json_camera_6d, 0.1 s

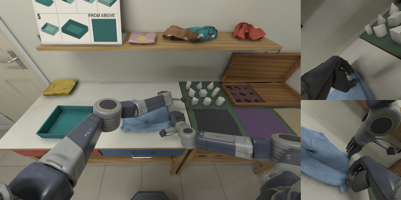R 130 128 727, -4 36 93, -7 -93 35, 17, tips 15 31 124, 21 63 126, 4 63 125, -13 63 122, -27 65 109. L 104 18 834, 1 56 83, -7 83 -56, 18, tips 15 -30 124, 21 -64 125, 4 -63 125, -13 -64 122, -27 -66 109. Base. Head 0 46. Camera 1445, 0 -69 -72
{"right": {"position": [0.130, 0.128, 0.727], "rotation": [-0.997, 0.050, -0.057, -0.067, -0.933, 0.353], "gripper": 0.017, "thumb": [0.015, 0.031, 0.124], "index": [0.021, 0.063, 0.126], "middle": [0.004, 0.063, 0.125], "ring": [-0.013, 0.063, 0.122], "little": [-0.027, 0.065, 0.109]}, "left": {"position": [0.104, 0.018, 0.834], "rotation": [0.997, 0.054, -0.048, -0.071, 0.827, -0.558], "gripper": 0.018, "thumb": [0.015, -0.030, 0.124], "index": [0.021, -0.064, 0.125], "middle": [0.004, -0.063, 0.125], "ring": [-0.013, -0.064, 0.122], "little": [-0.027, -0.066, 0.109]}, "base": [0.000, 0.000, 0.000], "head": [-0.001, 0.799]}

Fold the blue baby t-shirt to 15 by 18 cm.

{"right": {"position": [0.133, 0.120, 0.717], "rotation": [-0.997, 0.052, -0.055, -0.067, -0.950, 0.304], "gripper": 0.019, "thumb": [0.015, 0.030, 0.124], "index": [0.021, 0.063, 0.125], "middle": [0.004, 0.064, 0.125], "ring": [-0.013, 0.065, 0.122], "little": [-0.027, 0.067, 0.109]}, "left": {"position": [0.093, 0.006, 0.820], "rotation": [0.996, 0.067, -0.060, -0.089, 0.825, -0.558], "gripper": 0.021, "thumb": [0.015, -0.029, 0.124], "index": [0.021, -0.064, 0.125], "middle": [0.004, -0.065, 0.125], "ring": [-0.013, -0.065, 0.122], "little": [-0.027, -0.066, 0.109]}, "base": [0.000, 0.000, 0.000], "head": [-0.001, 0.797]}
